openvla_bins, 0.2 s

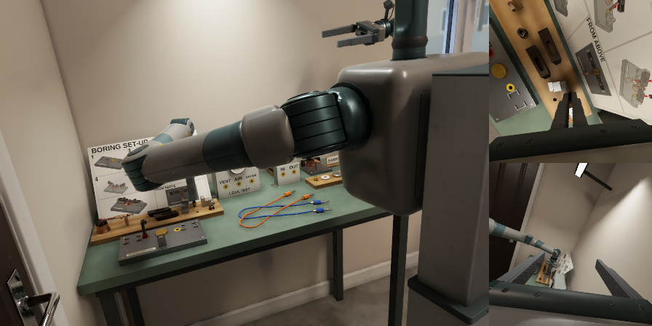R 316 -447 1168, -98 21 -8, -18 -55 81, 128. L -192 124 1214, 10 94 33, -4 -32 95, 8. Base. Camera 546, -10 -94 -32

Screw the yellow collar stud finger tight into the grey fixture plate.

128 128 128 128 128 128 255 127 120 125 128 128 128 1 128 128 128
